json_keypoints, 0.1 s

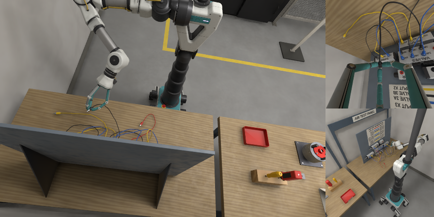R 509 -497 1058, 64 -41 -65, 73 57 37, 13, tips 0 -11 199, 10 8 198, -14 8 199. Base. Camera 907 -191 1964, -45 7 -89, -10 99 13
{"arm": {"points": [431.8, -448.5, 1136.1, 496.9, -506.6, 1052.1, 521.2, -487.8, 1064.5], "thumb": [0.0, -10.7, 199.4], "index": [9.7, 7.6, 197.8], "middle": [-13.8, 7.9, 199.4]}, "base": [0.0, 0.0, 0.000]}

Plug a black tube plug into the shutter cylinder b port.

{"arm": {"points": [455.9, -423.7, 1152.7, 534.5, -464.3, 1071.0, 546.9, -450.5, 1078.5], "thumb": [0.0, -1.7, 196.6], "index": [3.1, -3.7, 193.9], "middle": [-13.9, 8.1, 199.5]}}
